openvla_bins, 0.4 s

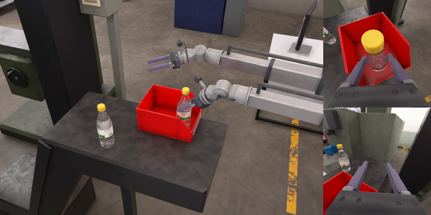R -52 -198 1352, -97 23 6, -10 -62 78, 56. L 103 -8 1299, -55 26 80, 64 -48 60, 64. Camera 936, 0 -78 -63

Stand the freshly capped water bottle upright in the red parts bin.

127 127 128 128 130 128 180 127 128 130 126 129 126 171
